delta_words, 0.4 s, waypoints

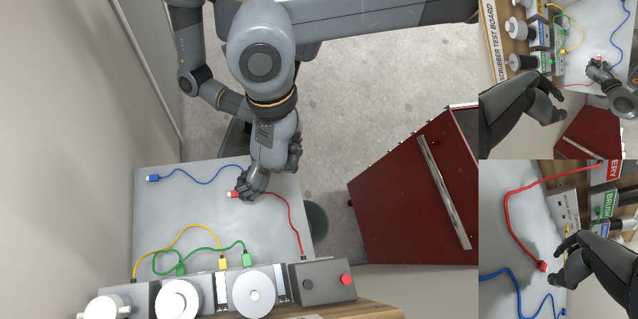R 1 735 204, -62 78 -7, -7 -14 -99, 22, tips 17 20 124, 26 73 125, 6 44 75, -13 40 67. L 90 429 191, 62 76 20, 39 -52 76, 6, tips 17 -30 124, 25 -63 125, 6 -43 75, -13 -40 67. Base. Camera 792, -1 93 37, 100 1 0

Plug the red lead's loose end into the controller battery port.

R left 9 down 22 near 5 tipaway 0 close 6t500503499i499497500m500500499r500500500 L right 0 close 1t499501500i500500500m500499499r500500500 B500500500
